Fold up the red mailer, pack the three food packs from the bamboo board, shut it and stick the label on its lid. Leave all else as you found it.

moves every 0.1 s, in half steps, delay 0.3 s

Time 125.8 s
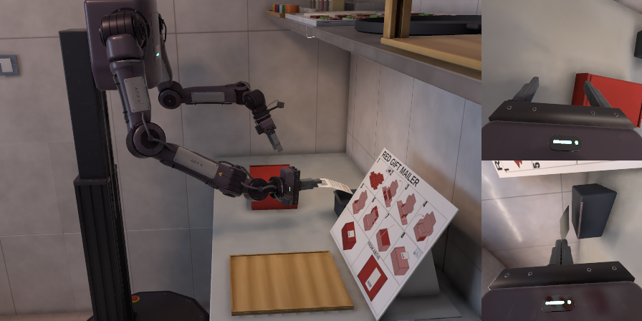C519 R555635597594507534494600498000e427587556 L533640694542589483510477403091e426586716

R422486550499502504500
R424492556
R424498560500500502500e458498513
R427502564500500502500
R434506566500500502500
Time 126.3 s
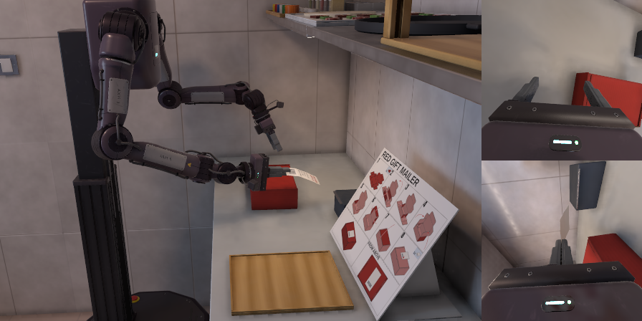C519 R532630610594512532488599498000e408587554 L533640694542589483510477403091e427586716

R448512576
R463518579
R476526572500500502500
R487532556501500504500
R492536530500498510500
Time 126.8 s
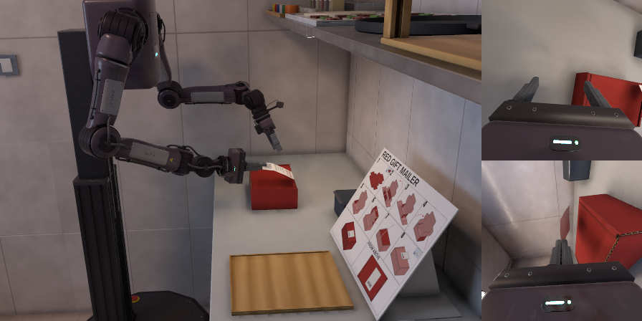C519 R516633630594513532487599498000e400588564 L533640694542589483510477403091e427586716

R495536507499500516500
R496534499500500518500e508502498
R495530497502500518500
R495518497500500512500
R498502498501500504512
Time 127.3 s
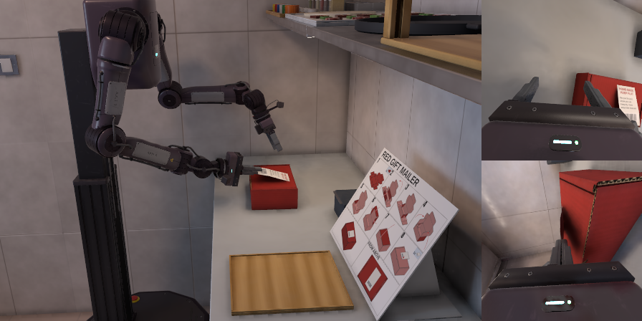C519 R515643638592523532476597498000e402590571 L533640694542589483510477403091e427586716

R498492498
R498486498500500500516
R498490498
hold
hold
